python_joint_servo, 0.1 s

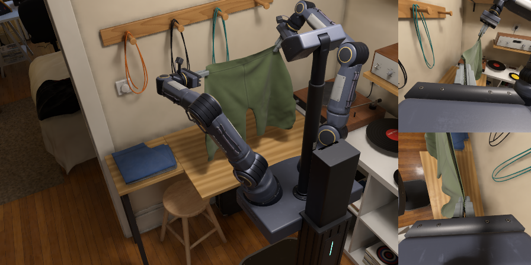R joints -25 9 -21 66 6 85 96, 486 -208 1355, 35 40 -85, 94 -15 32, 3. L joints 27 12 19 85 57 79 -97, 488 162 1348, 26 -95 -18, -97 -26 0, 4. Torso joints 583. Base. Camera -845 779 2173, 73 -30 -62, -45 -89 -9
right.servo_j([-0.438, 0.155, -0.366, 1.147, 0.113, 1.484, 1.681])
right.gripper.move(0.003)
left.servo_j([0.469, 0.204, 0.328, 1.482, 1.001, 1.380, -1.694])
left.gripper.move(0.004)
torso.move(0.583)
base.move(0.000, 0.000, 0.000)

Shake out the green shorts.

right.gripper.move(0.001)
left.servo_j([0.470, 0.203, 0.327, 1.482, 1.001, 1.381, -1.693])
left.gripper.move(0.006)
